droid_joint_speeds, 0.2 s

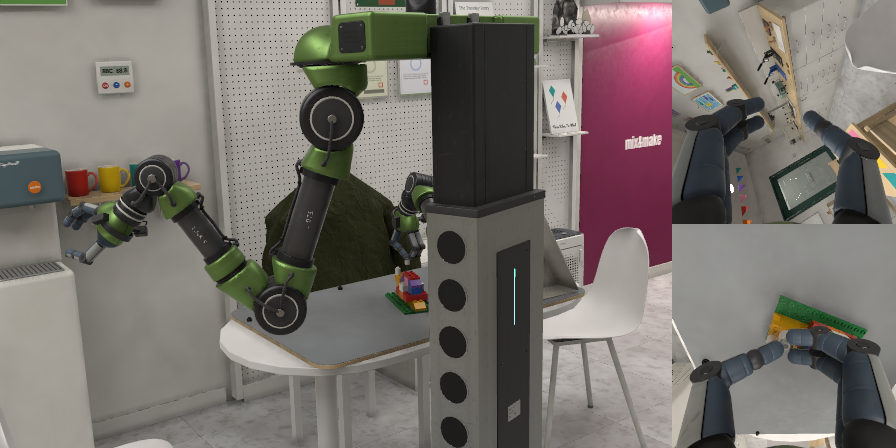R joints 38 5 112 19 -81 153, 458 -473 854, -1 0 -100, -99 14 1, 2, tips 0 -9 128, 12 11 131, -12 10 131. L joints 46 12 135 0 -107 -45, 491 550 1113, 91 28 -29, -39 38 -84, 43, tips 0 31 145, 12 -29 146, -12 -29 146. Torso joints 589. Base. Camera -913 1263 1422, 68 -71 -20, -73 -68 -4

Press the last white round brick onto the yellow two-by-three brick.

[-0.02, 0.03, -0.04, -0.01, 0.02, 0.02, 1.00, 0.000, 0.000, 0.000, 0.000, 0.000, 0.000, 0.000, 0.000, 0.000, 0.00, 0.00, 0.00, 0.00, 0.00, 0.00, 0.66, 0.000, 0.000, 0.000, 0.000, 0.000, 0.000, 0.000, 0.000, 0.000, 0.000, 0.000, 0.000, 0.00]
